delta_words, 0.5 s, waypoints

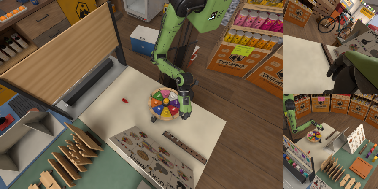R 203 752 257, -8 99 -10, 13 -9 -99, 32, tips 14 24 124, 24 71 126, 6 71 125, -10 41 64. Base. Camera 849, -6 89 46, 100 6 0

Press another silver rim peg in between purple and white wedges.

R left 38 down 29 near 153 cw 10 close 1t500500500i500499500m500500500r500500502 B500500500
